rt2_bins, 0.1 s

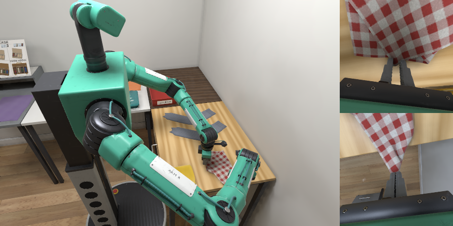R 605 -259 869, -1 -1 -100, 100 0 -1, 1. L 520 -41 814, 1 1 -100, -34 -94 -1, 16. Base. Camera 188 -718 1739, 15 77 -62, 98 -19 -1

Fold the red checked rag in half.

0 128 128 128 128 128 128 255 127 127 129 128 128 128 236 128 128 128
